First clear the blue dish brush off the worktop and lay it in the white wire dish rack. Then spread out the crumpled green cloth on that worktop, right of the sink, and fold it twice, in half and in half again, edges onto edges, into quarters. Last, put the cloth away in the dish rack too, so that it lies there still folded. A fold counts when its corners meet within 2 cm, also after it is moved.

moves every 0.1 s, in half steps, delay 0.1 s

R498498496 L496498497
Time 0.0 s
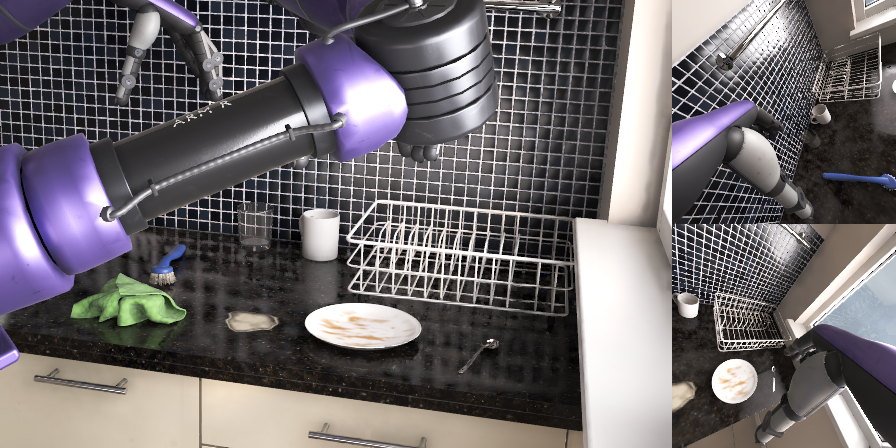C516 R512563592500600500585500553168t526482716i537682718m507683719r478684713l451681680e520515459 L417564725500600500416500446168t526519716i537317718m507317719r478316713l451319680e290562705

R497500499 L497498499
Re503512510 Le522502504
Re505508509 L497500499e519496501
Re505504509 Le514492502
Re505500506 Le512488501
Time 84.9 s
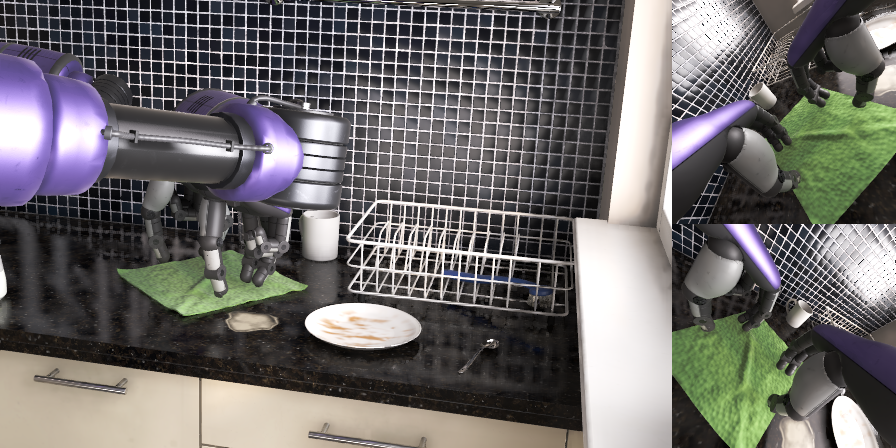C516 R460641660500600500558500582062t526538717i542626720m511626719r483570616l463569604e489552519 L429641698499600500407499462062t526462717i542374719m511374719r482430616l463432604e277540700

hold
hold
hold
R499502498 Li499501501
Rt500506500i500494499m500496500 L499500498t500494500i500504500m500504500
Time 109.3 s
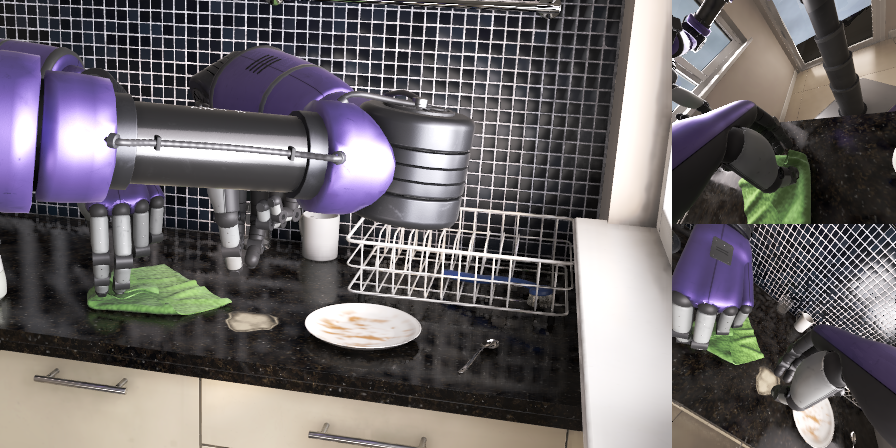C516 R465615618500600499519501598020t526559718i541605719m511605719r483570615l463568604e519542477 L404634640500600500459500591045t526454718i541383719m511382719r482429615l463431603e279541701

hold
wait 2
Rt500491500i500508500m500508500 L496478497e523494506
R497498499t500487500i500512500m500512500 L496456500
R496498502t500489500 L500444513500494500500
R497500506502502499500 L505452527500486500500
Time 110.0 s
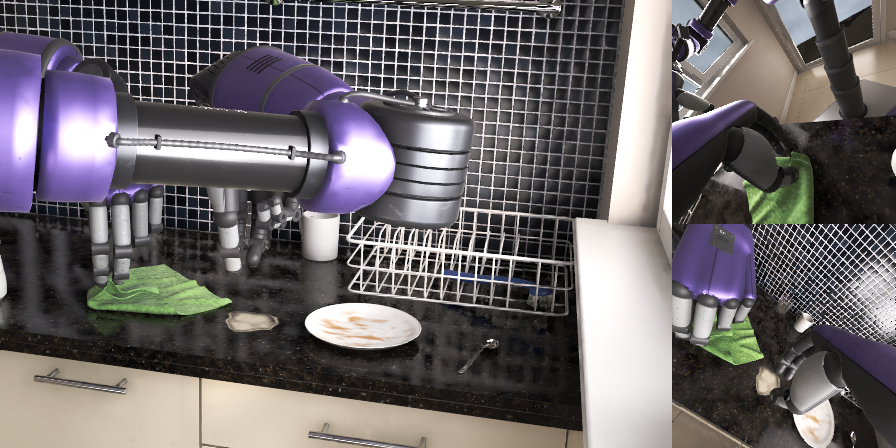C516 R465615618500600499518501598042t526548718i541616719m511616719r483570615l463568604e519542478 L404627641501600500457500591045t526454718i541382719m511382719r483430615l463432604e278538700

R497502511502504499500 L508468537498476501500
R497504508500506500500 L509484538498468501500
R497502508500506500500 L511492542500464500500
R497500511500504500500 L513494547500464500500
R498502513500504500500 L515494551502464499500
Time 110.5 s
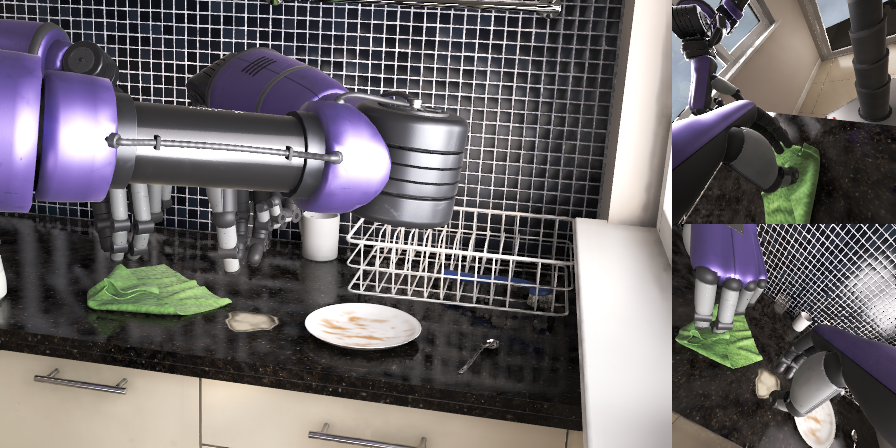C516 R465616621500600500523500597044t526547718i541617719m511617719r483570615l463568604e517543481 L407622652500600499433500575045t526454718i541382719m511382719r483430615l463432604e270535698

R496502513500506500500 L514496553502464499500
R497502511502506499500 L513496552501464497500
R497502511501506497500 L513494552501464497500
R493504513 L513496550504464498500
R491504518502504499500 L512498548504464498500
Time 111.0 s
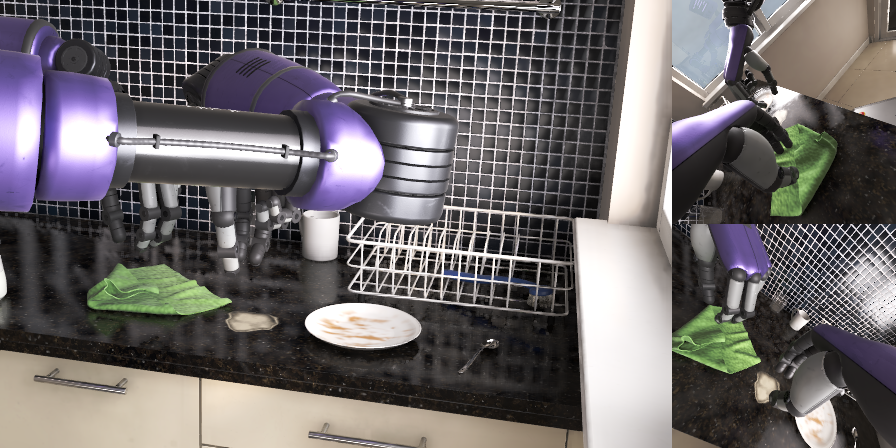C516 R465618625500600499528501596044t526547718i541617719m511617719r483570615l463568604e515543485 L412621666499600499412500547045t526454718i541382719m511382719r483430615l463432604e264534696

R488506520502506499500e483522527 L512500544503464496500
R483510523500508500500 L511502542503464496500
R473514530500512500500 L507506539504464498500
R469516539502514499500 L503512537504464498500
R464518544503514496500 L501514533504464498500
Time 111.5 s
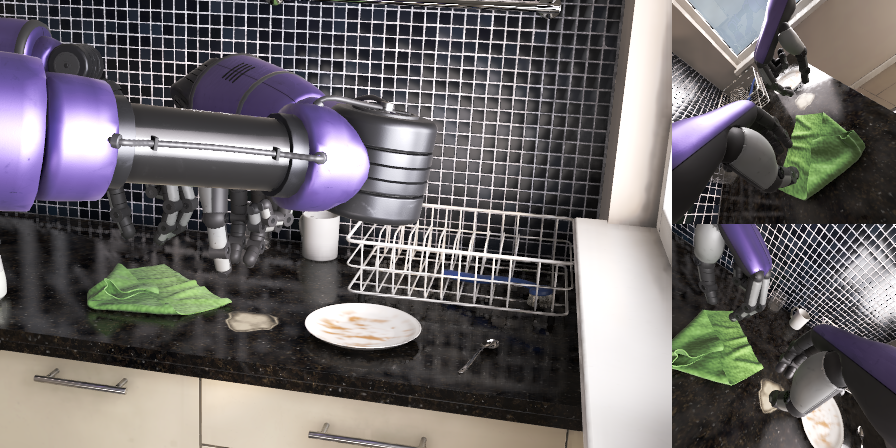C516 R460621633499600499537501593044t526547718i541617719m511617719r483570615l463568604e509546495 L415623678499600499401500514045t526454718i541382719m511382719r483430615l463432604e260533695

R460518544503512496500 L499516528504466498500
R458520545501514497500 L500516525504466498500
R459520546502514499500 L500516527504466498500
R461520543504512498500 L502516526502468499500
R465516536504510498500e460528539 L502514521502470499500
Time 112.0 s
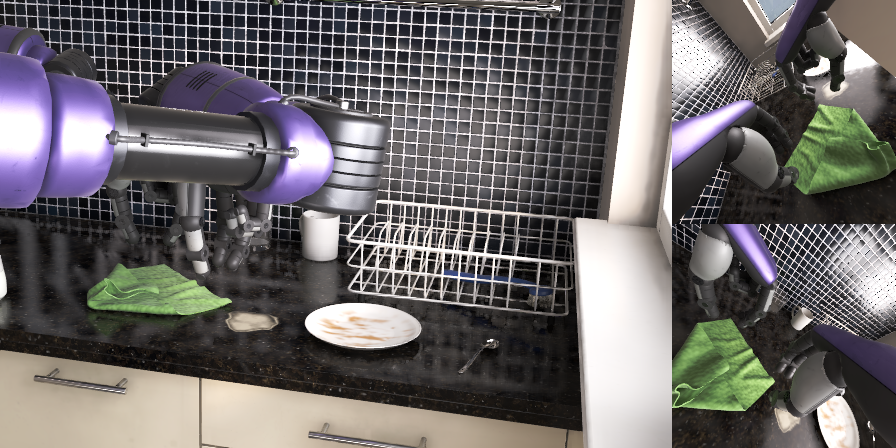C516 R450627645499600498548502588044t526547718i541617719m511617719r483570615l463568604e497549511 L415627686500600499402500481045t526454718i541382719m511382719r483430615l463432604e260534694

R472512528504508498500 L501510515503478501500
R481506519504506498500 L498506510504486500500
R489502508
L497500499502498499500
hold
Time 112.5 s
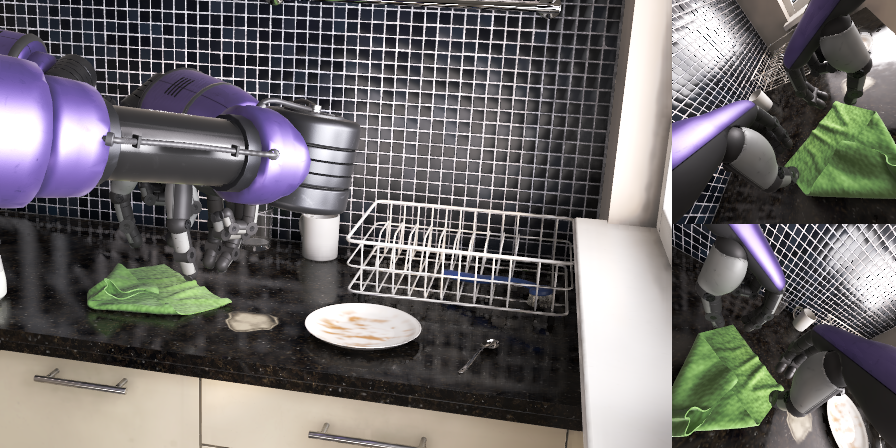C516 R446629650500600499552501585044t526547718i541617719m511617719r483570615l463568604e491551516 L416629688501600500405500468045t526454718i541382719m511382719r483430615l463432604e261535695

hold
hold
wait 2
L497500499
hold
hold
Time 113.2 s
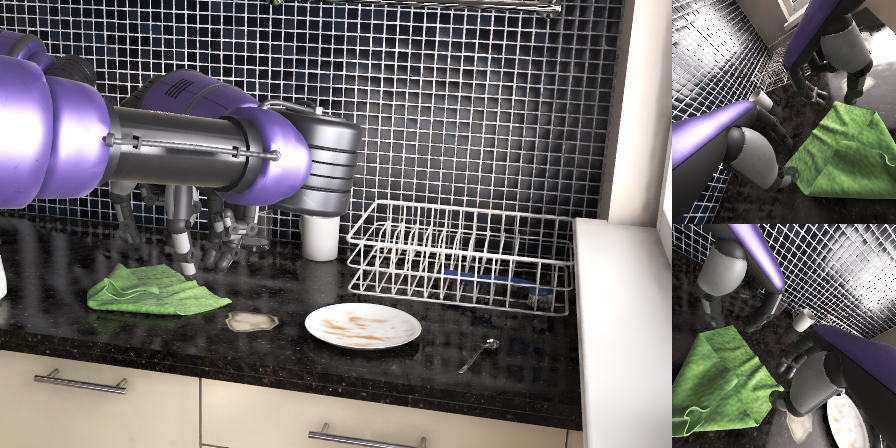C516 R446629650500600500552500585044t526547718i541617719m511617719r483570615l463568604e492551516 L416629688501600500405500469045t526454718i541382719m511382719r483430615l463432604e261535695

hold
R500516496502502499500 L495514498e531506511
R501532493502504499500 L495532498501498502500
R499540494 L496536500
R500534496500502500500 L496532500500498500500
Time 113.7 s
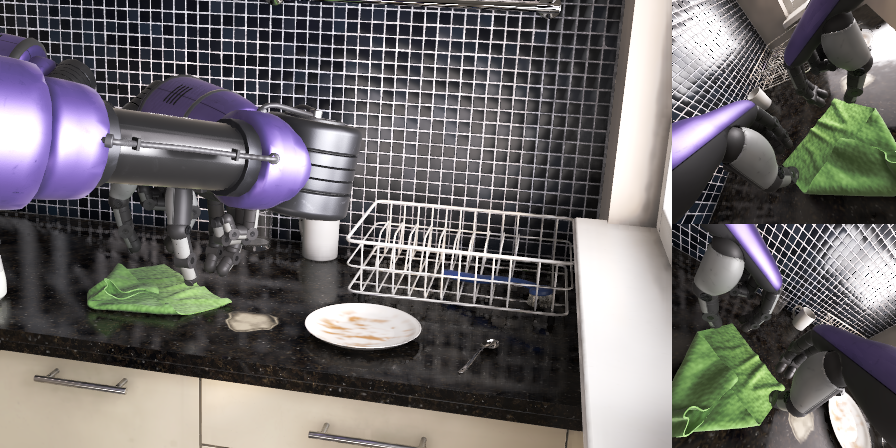C516 R446634649500600500554500584044t526547718i541617719m511617719r483570615l463568604e492554515 L415634688500600500405500468045t526454718i541382719m511382719r483430615l463432604e262535695

R498528496 L496526500
R496524497 L497524499
R499524498 L497524499
R499522498 L498524496
R496512497 L498512496
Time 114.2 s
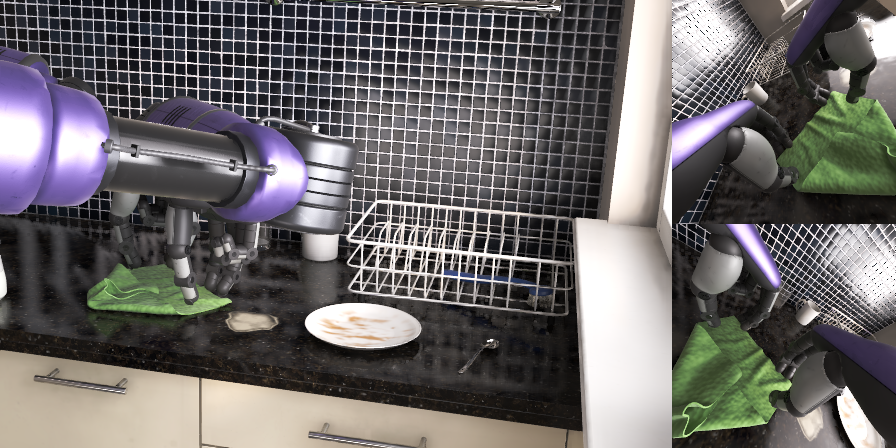C516 R446642649500600500554500584044t526547718i541617719m511617719r483570615l463568604e491558515 L415642689500600500406500467045t526454718i541382719m511382719r483430615l463432604e263537696

hold
hold
Ri500501500
R499500498m500501500 L497502499
R499502498 Lt501500500
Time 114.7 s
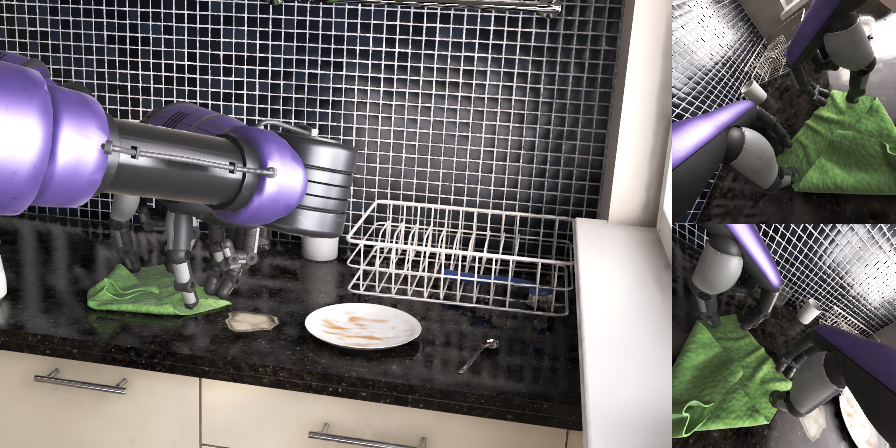C516 R446643649500600500554500584045t526546718i541617719m511617719r483570615l463568604e491558515 L415642689500600500405500467045t526454718i541383719m511382719r483430615l463432604e263537696

R499504498t500499500i500501501 Li501500501
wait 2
Lt501500499i500499500m500500501
Rm500501501
Rt500504500i500495500m500497501 Lt501495500i500505500m500504501
Rt500505500i500494500m500496500 Lt500497501m500506500
Ri500494500m500495500 Lt500497501i500506500m500506500
Rt500505500i500494500m500494500 Lt500495500i500507500m500506500
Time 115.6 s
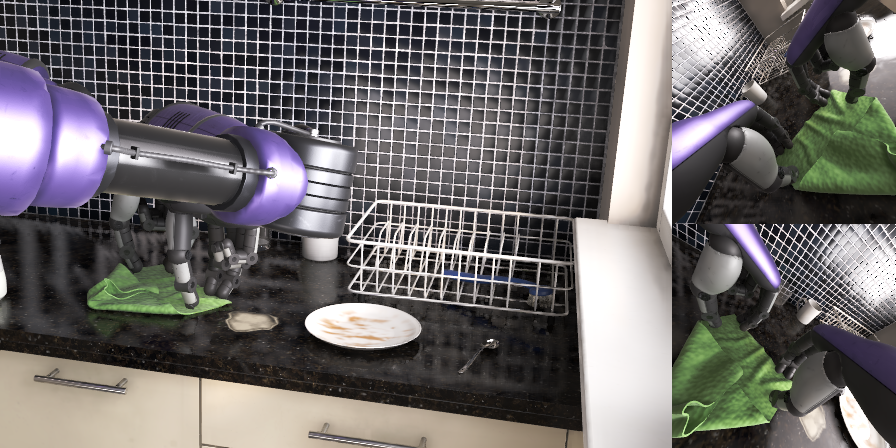C516 R446643649500600501554500584038t526549718i541612720m511614719r483570615l463568604e491558515 L415642689500600500406500467038t527451718i542387720m511387720r483430615l463432604e263537695

Rt500504500i500494500 L497502499t500494500i500506500m500506500
Rt500504500i500494500m500495500 Lt500494500i500506500m500506500
Rt500504500i500494500m500495500 Lt500495500i500507500m500506500
Rt500505500i500494500m500495500 Lt500494500i500506500m500506500
Rt500505500i500493500m500495500 Lt500494500i500507500m500506500
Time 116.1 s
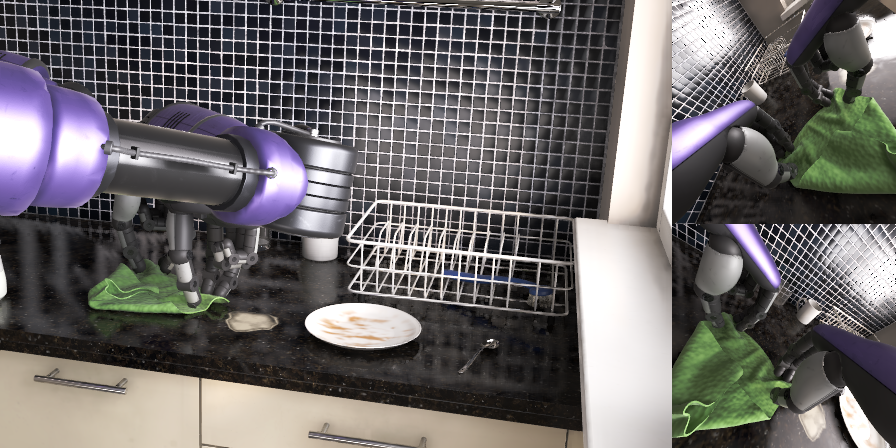C516 R446643649500600501554500584024t526555718i541604720m511606719r483570615l463568604e491558515 L415642689500600500406500467021t527444718i542397720m511396720r483430615l463432604e263537696

Rt500505500i500493500m500495500 Lt500494499i500507499m500506499
Rt500505500i500493499m500495500 Lt499494499i500507499m500506499
Rt500505500i500493499m500495500 Lt499494500i500506500m500506500
Rt500505500i500494500m500495500 Li499505500m500505500
Rt500506500i500495500m500495500 Lt500496500i499505500m500505500
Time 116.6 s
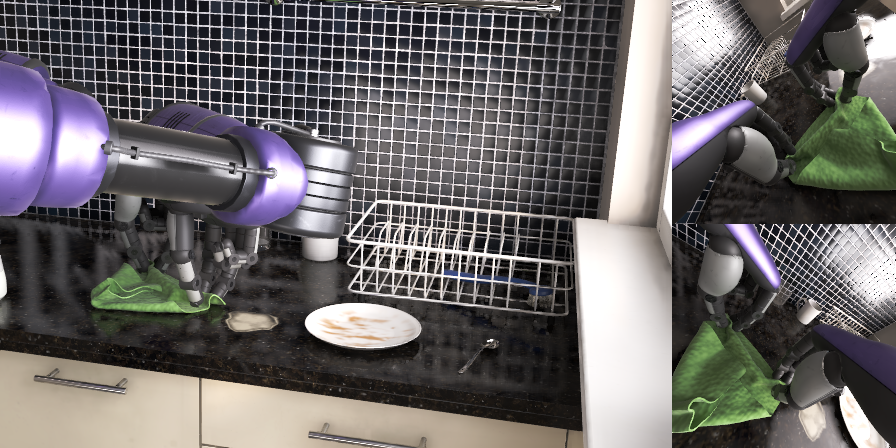C516 R446643649500600500554500584008t526562718i542594719m511598719r483570615l463568604e491558515 L415642689500600500406500467004t526436718i542407720m511405719r483430615l463432604e263537696

Rt500506500i500494500m500495500 Lt500493500i499506500m500506500
Rt500507500m500495500 Lt500492499
Rt500502499m500495500 Lt501493498i499505498m500503498
Rm500494500 Lt501482495i498509497m499509496r500499496l500499497
Rt500509497i499496498m500497498 Lt502474491i497513495m499512494r500500495l501499495
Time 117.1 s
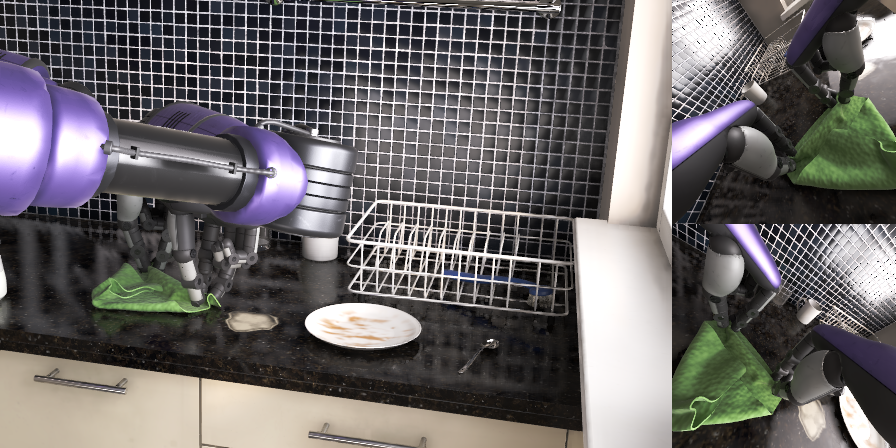C516 R446642649500600500554500584001t526564719i542589720m511593720r483570615l463568604e491558515 L415642689500600500406500467000t526435719i542409720m512408720r483430615l463432604e263537696

Rt501518495i498492497m499495496r500501496l500501497 Lt502472491i496514495m498514494r500500495
Rt502527493i497489496m499492495r500500495l501500495 Lr500500495l501499496
Rt502528491i496487495m499490495r500500495l501501495 Lr500499495l501499496
Rr500500495l501501496 Lr500499495l501499496
Rr500501495l501501496 Lr500499495l500499496
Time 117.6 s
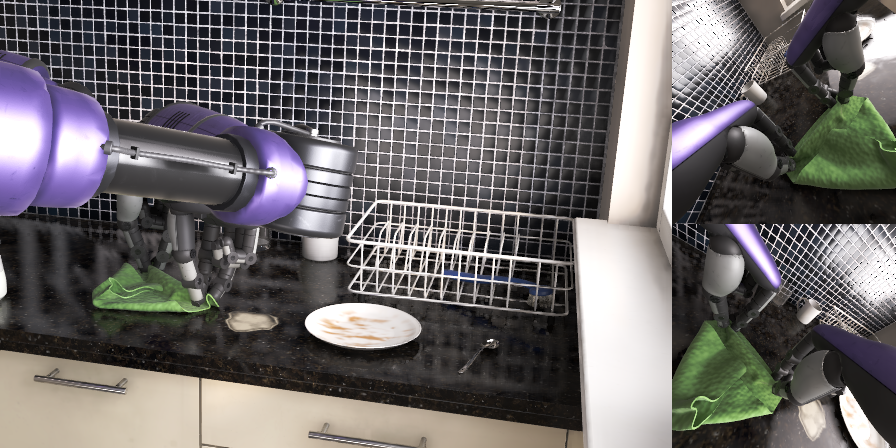C516 R446643649500600500554500584000t527566719i543590720m511592719r483570610l463569599e491558515 L415642689500600500405500467000t526434719i542410720m510410720r483429607l463430596e263537696

Rr500501495l501501496 Lr500499495l500499496
Rr500501495l500501496 Lr500499495l500499496
Rr499501495l500501496 Lr499499496l500499496
Rr499501495l500501496 Lr499498497l500499497
Rr499501496l500501496 Ll500499498
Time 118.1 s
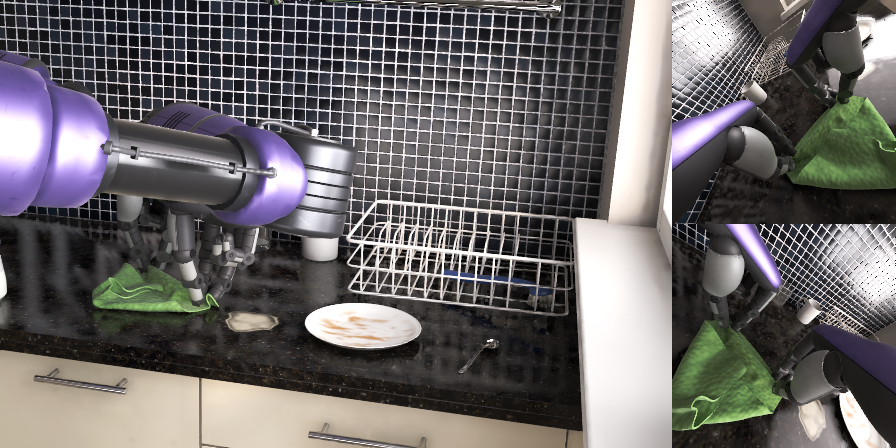C516 R446643649500600500554500584000t527567718i543590720m511592719r483571602l462571593e491558515 L415642689500600500405500467000t526434719i542410720m510410720r483428600l462428590e263537696

Rr500502497l500501497 Lr499497498
Rr500502498l500501498
Rr500503498l500501499
hold
Rr499502499 Lr500499499
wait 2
R499484498 L497482499
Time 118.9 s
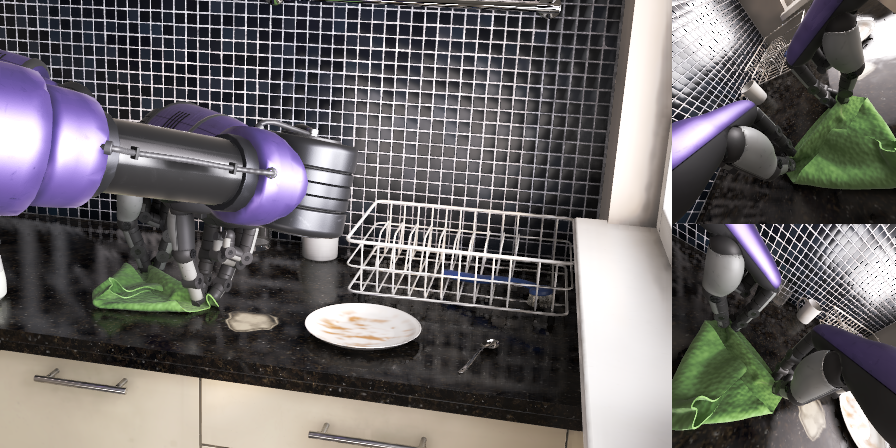C516 R446643649500600500554500584000t527567718i543590720m511592719r482575598l461573589e491558515 L415642689500600500405500467000t526434719i542410720m510410720r482425598l461427589e263537696

R499464498e501494502 L498462501
R501446502e502486504 L501446502
R503440501e501480506 L504438503
R507436505 L506438508
R513434511 L513434511
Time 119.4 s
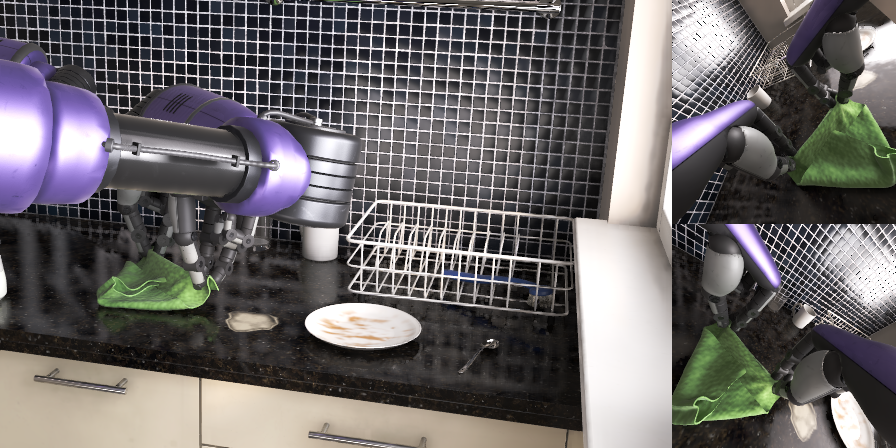C516 R447631650500600501554500584000t527567718i543590720m511592719r482575598l461573589e492552515 L416631689500600500406501467000t526434719i542410720m510410720r482425598l461427589e261535695

R520424517 L522424516
R525412518 L528412519
R529406521e499460507 L530408523e559492521
R530404523e496464509 L533406524
R533406524 L534406525
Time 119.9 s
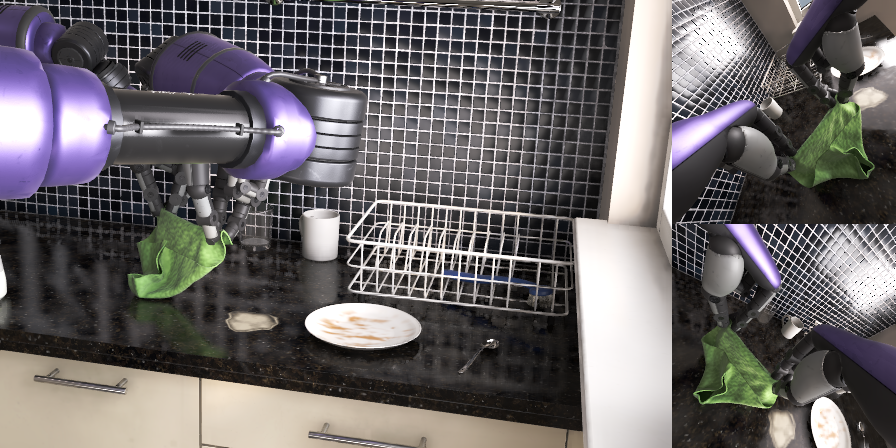C516 R454609655500600500554500584000t527567718i543590720m511592719r482575598l461573589e493539517 L422609694500600500405500467000t526434719i542410720m510410720r482425598l461427589e267531697

R534406525e496436509 L534406525
R536412526e496404505 L538410525
R541412531 L544414531
R548414536 L551418537
R552426538e477462517 L554430539
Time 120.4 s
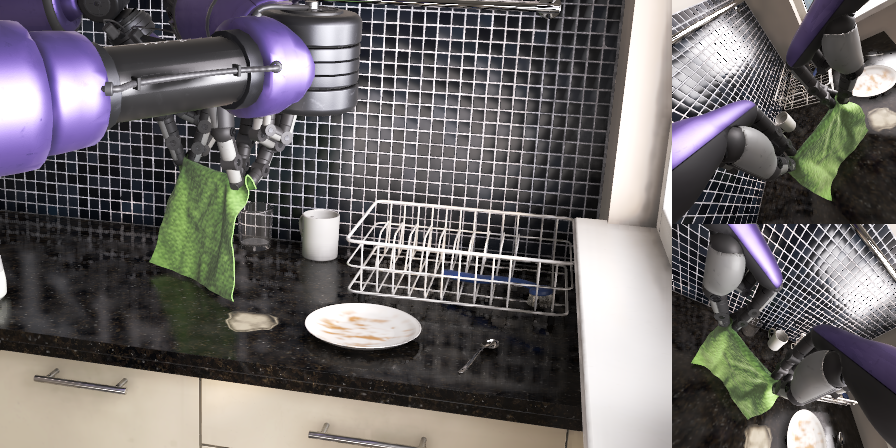C516 R464585663499600499554501584000t527567718i543590720m511592719r482575598l461573589e490518520 L433585702500600499405499467000t526434719i542410720m510410720r482425598l461427589e280528701

R555438541e473460518 L555440541
R551446537e474464516 L551448537e589488514
R539458527e477478517 L539458527
R527470517 L525470518
R510488506 L509488509
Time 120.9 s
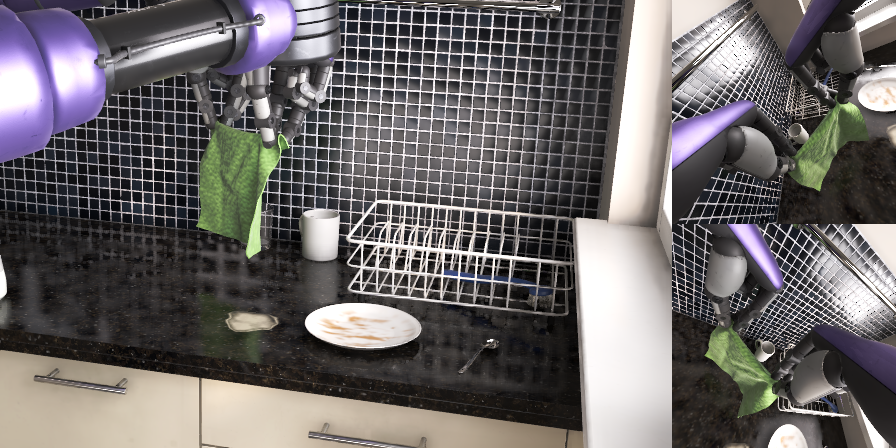C516 R477571672498600498554503584000t527567718i543590720m511592719r482575598l461573589e483506524 L447571712498600498405498468000t526434719i542410720m510410720r482425598l461427589e295525704

R501498502
hold
hold
L498498496
R496498497502500499500
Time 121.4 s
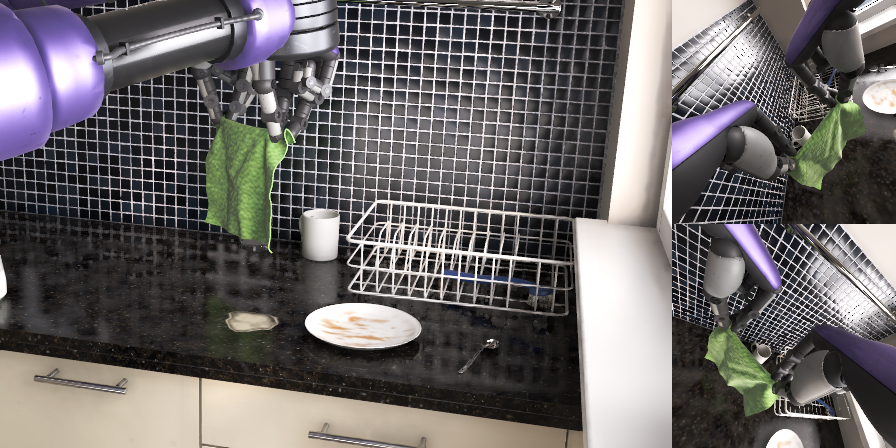C516 R478570673500600500554500584000t527567718i543590720m511592719r482575598l461573589e484506523 L447570713500600500406500467000t526434719i542410720m510410720r482425598l461427589e294525704

hold
hold
hold
hold
hold
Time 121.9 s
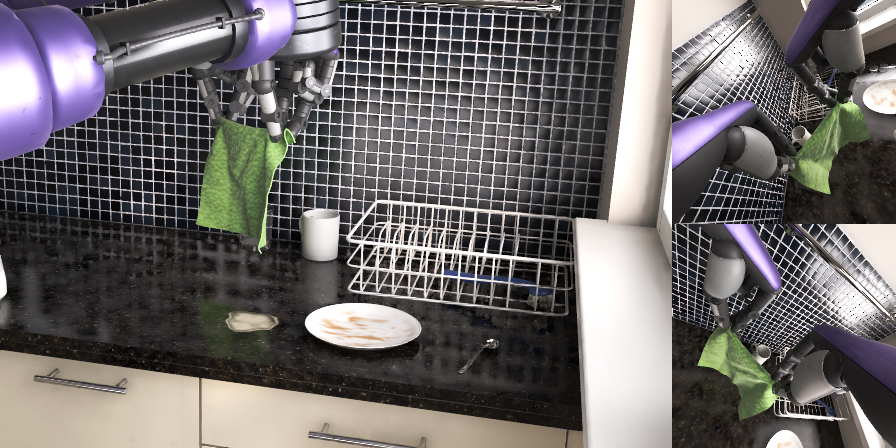C516 R478570674500600501554499584000t527567718i543590720m511592719r482575598l461573589e484506523 L448571713500600500406500467000t526434719i542410720m510410720r482425598l461427589e294525704

hold
hold
hold
hold
hold
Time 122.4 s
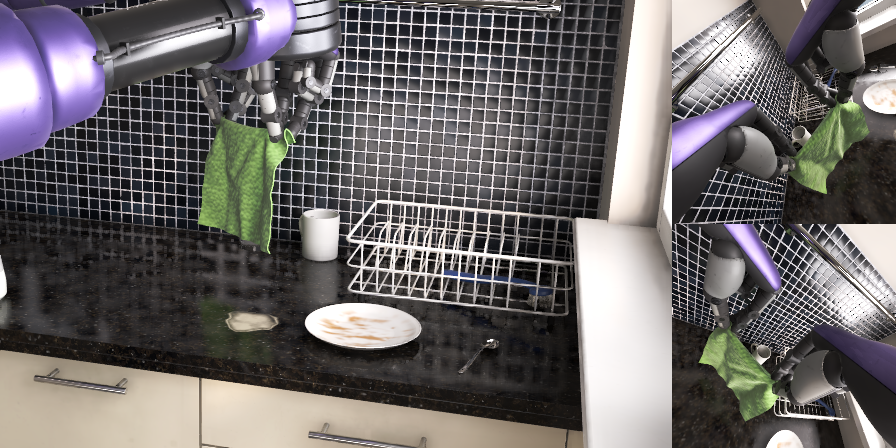C516 R478570674500600501554499584000t527567718i543590720m511592719r482575598l461573589e484506523 L448571713500600500406500467000t526434719i542410720m510410720r482425598l461427589e294525704

hold
hold
hold
hold
hold
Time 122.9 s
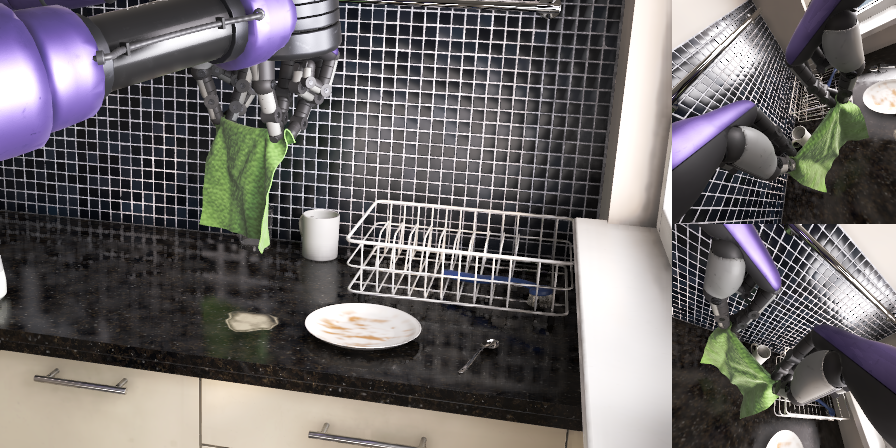C516 R478570674500600501554499584000t527567718i543590720m511592719r482575598l461573589e484506523 L448571713500600500406500467000t526434719i542410720m510410720r482425598l461427589e294525704

hold
hold
hold
hold
hold
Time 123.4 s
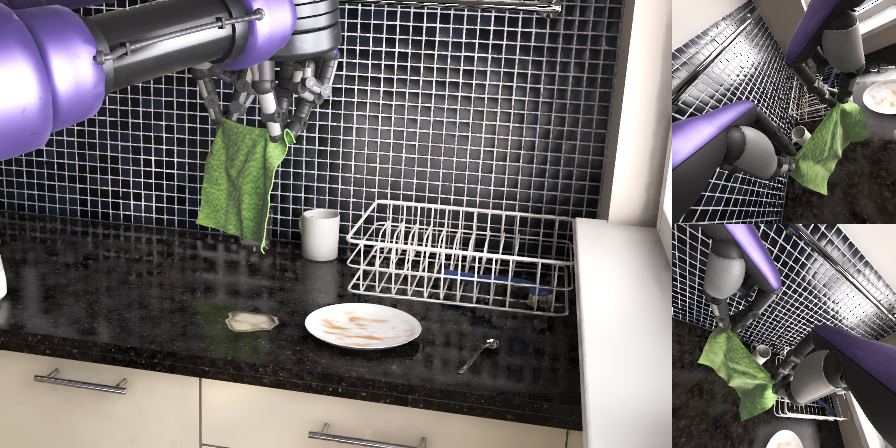C516 R478570674500600501554499584000t527567718i543590720m511592719r482575598l461573589e484506523 L448571713500600500406500467000t526434719i542410720m510410720r482425598l461427589e294525704

hold
hold
hold
hold
hold
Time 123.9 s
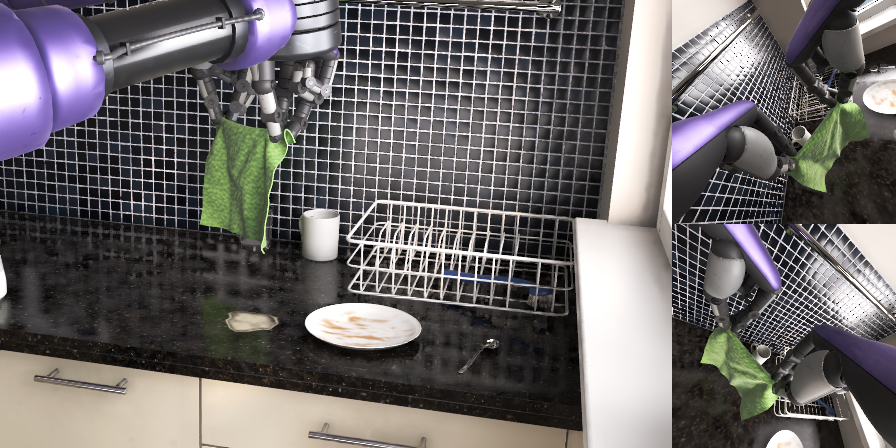C516 R478570674500600501554499584000t527567718i543590720m511592719r482575598l461573589e484506523 L448571713500600500406500467000t526434719i542410720m510410720r482425598l461427589e294525704

hold
hold
hold
hold
hold
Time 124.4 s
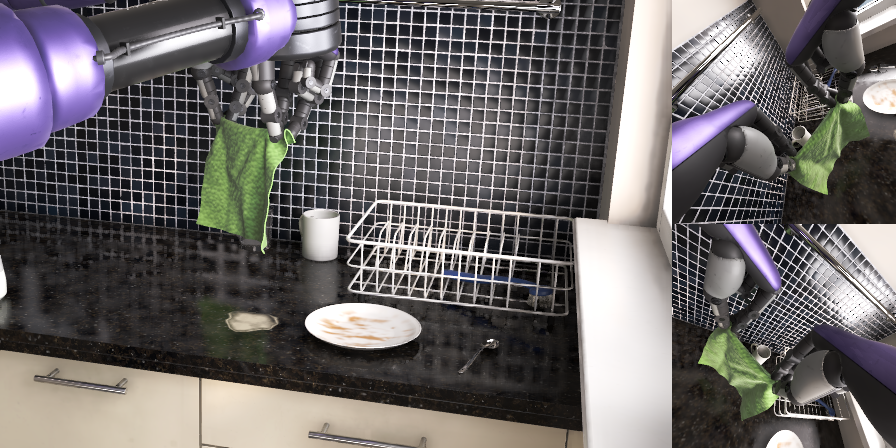C516 R478570674500600501554499584000t527567718i543590720m511592719r482575598l461573589e484506523 L448571713500600500406500467000t526434719i542410720m510410720r482425598l461427589e294525704

hold
hold
hold
hold
hold
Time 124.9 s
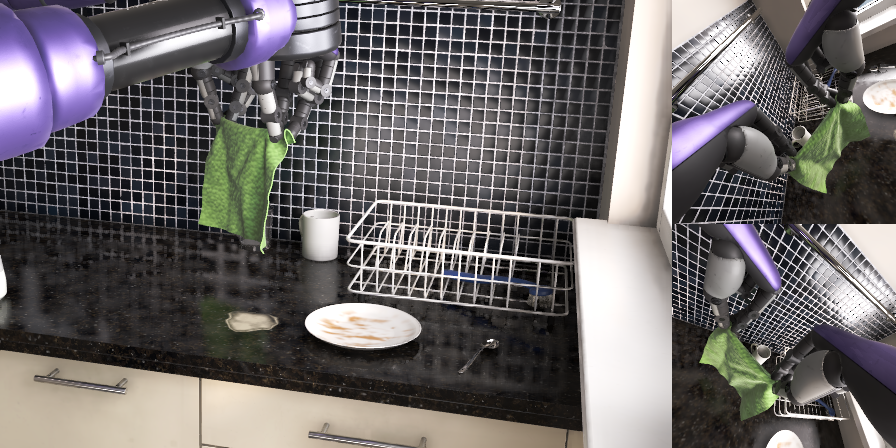C516 R478570674500600501554499584000t527567718i543590720m511592719r482575598l461573589e484506523 L448571713500600500406500467000t526434719i542410720m510410720r482425598l461427589e294525704

R499502498 L499500498
R503520501 L504518503
R506540503 L505540506
R502558504 L502560504
R494562497500500500500 L494564497
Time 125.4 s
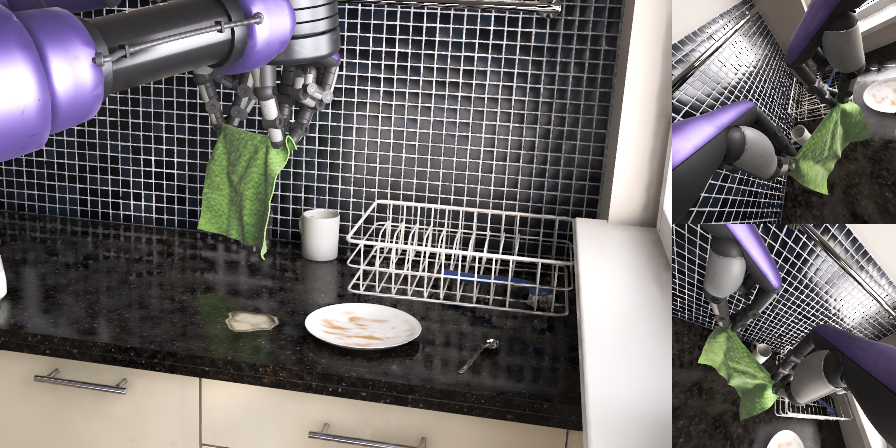C516 R480576674500600500554500584000t527567718i543590720m511592719r482575598l461573589e485510523 L449577714499600500405499467000t526434719i542410720m510410720r482425598l461427589e294527704

R473552478 L473550478
R454534463 L454532463
R445524454 L444522457
R446522456 L444522457e475504495
R446524458 L447522460e482500496
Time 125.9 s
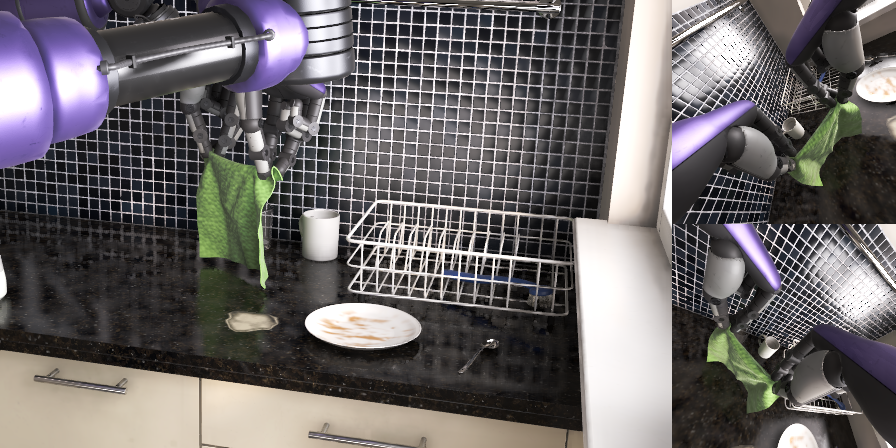C516 R470588667501600502554497584000t527567718i543590720m511592719r482575598l461573589e491513519 L440588706501600501406501467000t526434719i542410720m510410720r482425598l461427589e282530702

R446522458 L446520458
R444522457 L444520457
R444522457493500504500 L444522457496500505500
R444532457 L445532459495500507500
R447542460491498505500e499536507 L447540460496500509500
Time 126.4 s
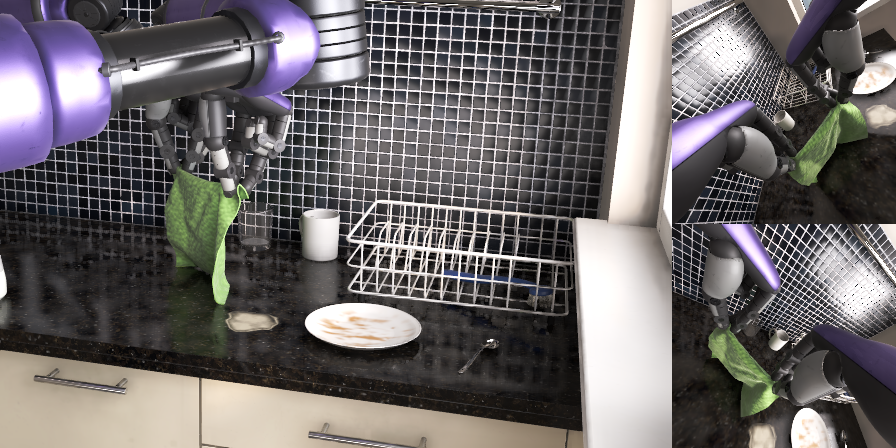C516 R456595656500600502555498584000t527567718i543590720m511592719r482575598l461573589e493515516 L425595695501600501406501467000t526434719i542410720m510410720r482425598l461427589e268530698

R449544459490498503500e499540507 L447544460496502509500
R446540458491498505500e496536509 L446542458496502509500
R446540461491500505500 L447540460
R452540464491500505500e498550505 L452538464497500506500
R455538465491500505500e498570505 L455538465496500509500
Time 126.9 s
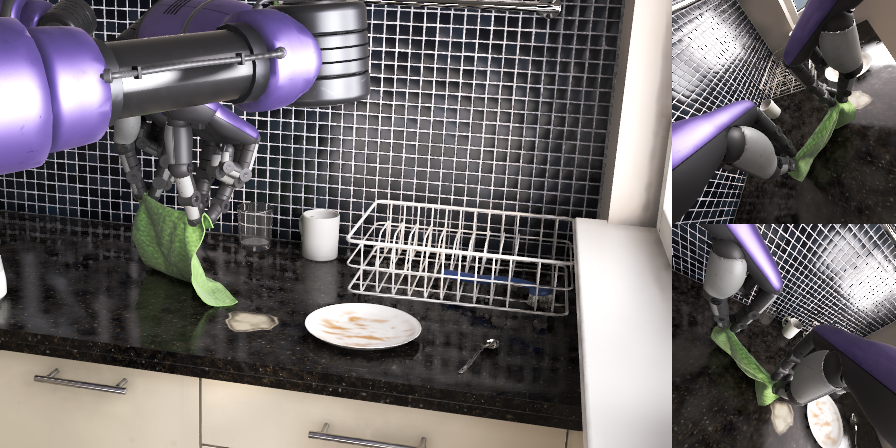C516 R442606645498600497555504584000t527567718i543590720m511592719r482575598l461573589e493522517 L411606684496600499406496467000t526434719i542410720m510410720r482425598l461427589e258530694

R457538466491498505500e499564503 L457538466496500509500
R456536467491498505500e496544505 L458534468497500508500
R457536466 L457532466497500508500
R463530472494500501500 L463530472497500506500
R474522480495500503500 L474524480
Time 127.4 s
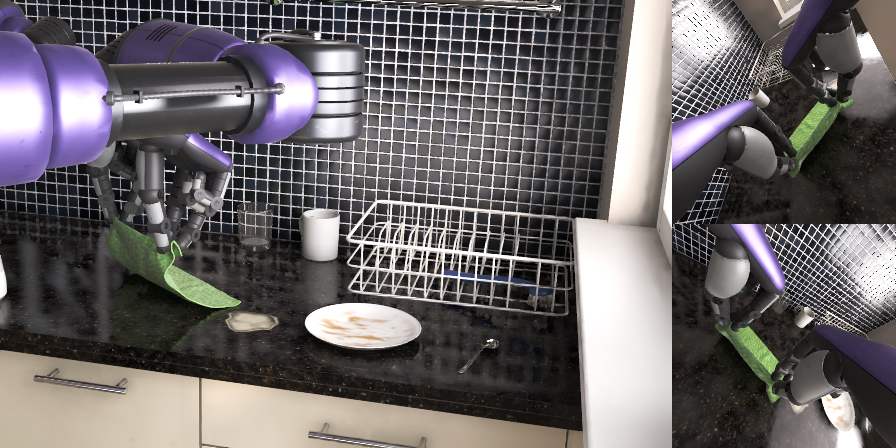C516 R431617636495600492554509584000t527567718i543590720m511592719r482575598l461573589e492531518 L400616675490599497406490467000t526434719i542410720m510410720r482425598l461427589e253530691

R485510490 L485510490497502504500
L493502495
hold
hold
Li497514495
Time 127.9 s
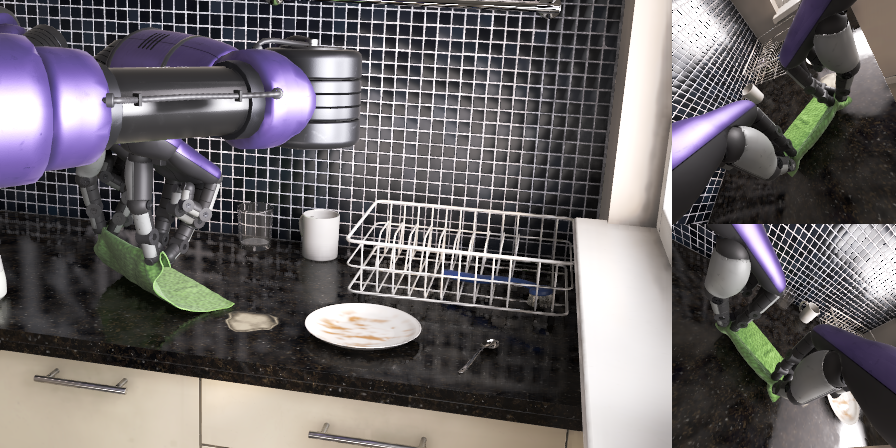C516 R429619634493599491554511583000t527567718i543590720m511592719r482575598l461573589e492532518 L397619673488599496406488468000t526434719i542410720m510410720r482425598l461427589e252530691

hold
R499500498 L500500500
R504510503503500496500e503540494 L505508506501500497500
R511520508506500495500e507564487 L514518513503500492500
R521524514509500495500e507556487 L521522518503500489500
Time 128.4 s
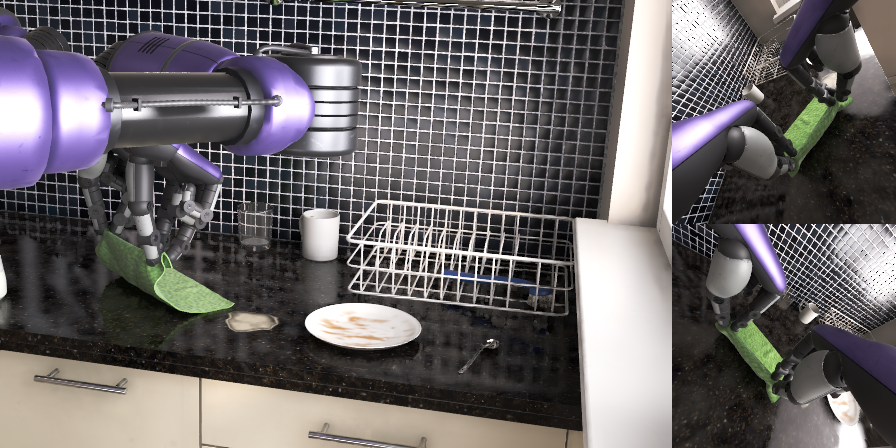C516 R430621636495600492554509584000t527567718i543590720m511592719r482575598l461573589e492538518 L399621675490599497406490468000t526434719i543411720m510410720r482425598l461427589e252531691

R527520517509500495500e509536486 L525520523503500489500
R528518519509500495500e508522489 L528520524503500489500
R525522518511500494500e506528490 L525522523505498488500
R525526518510500493500e504550487 L525526521505498488500
R524530515510500493500e502566483 L521528518505500488500
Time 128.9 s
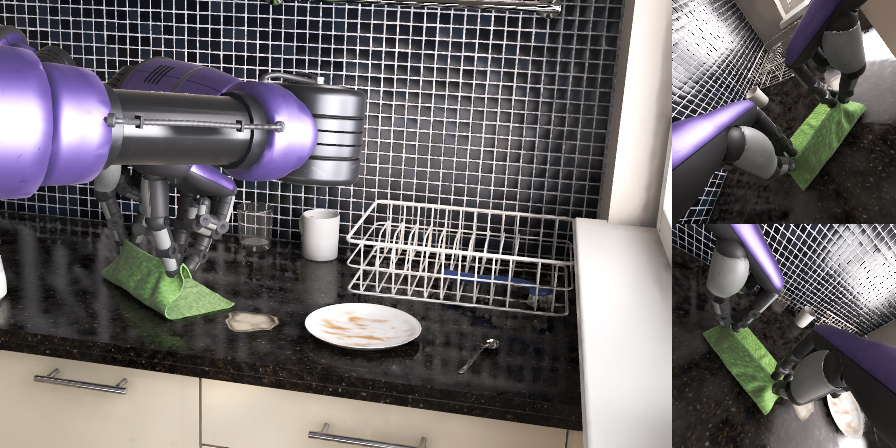C516 R438627642500600500554500584000t527567718i543590720m511592719r482575598l461573589e493545516 L407628681499600500406499467000t526434719i543411720m510410720r482425598l461427589e255532692

R521534514511500494500e502556486 L520532517505500488500
R519534515511500494500e502540487 L518532518505500488500
R515530512509500495500 L514530513503500489500
R511524508507502496500 L509524509502500490500
R505512502 L504512503
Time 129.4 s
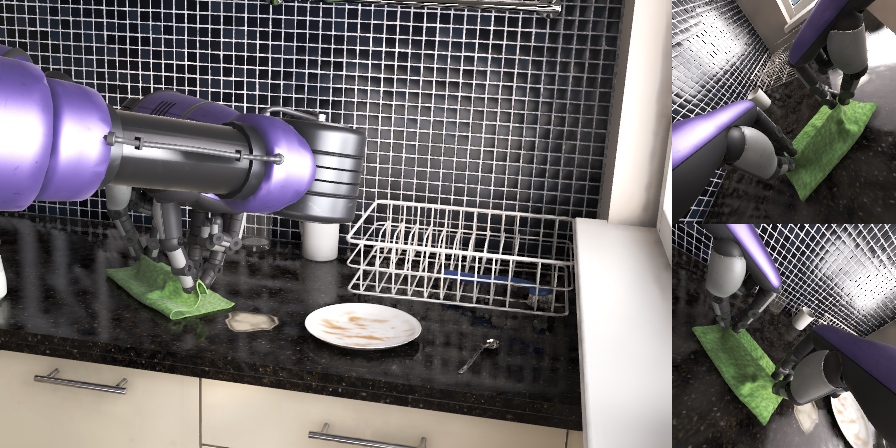C516 R443636646504600506554492584000t527567718i543590720m511592719r482575598l461573589e493554514 L413636686506600502406507468000t526434719i543411720m510410720r482425598l461427589e256534693

hold
R499498498
hold
hold
hold
L498498501
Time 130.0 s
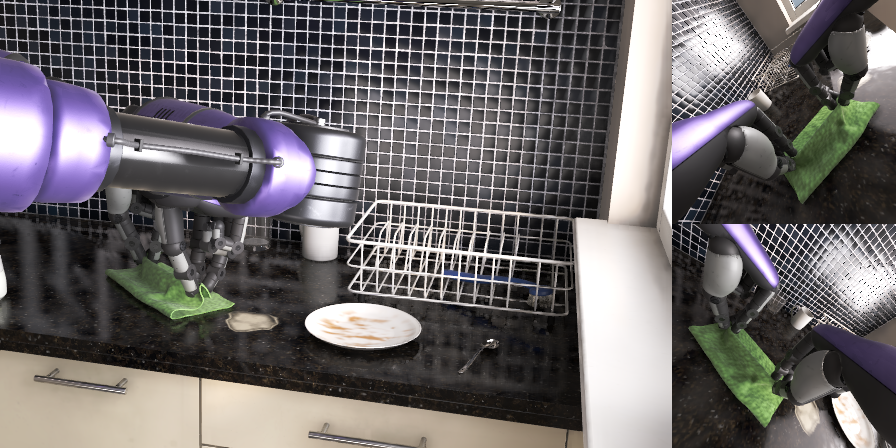C516 R444637646505600507554491584000t527567718i543590720m511592719r482575598l461573589e493554513 L413637686508600502406508468000t526434719i543411720m510410720r482425598l461427589e256534693

hold
L500498500
hold
hold
hold
R500502500 L500504500
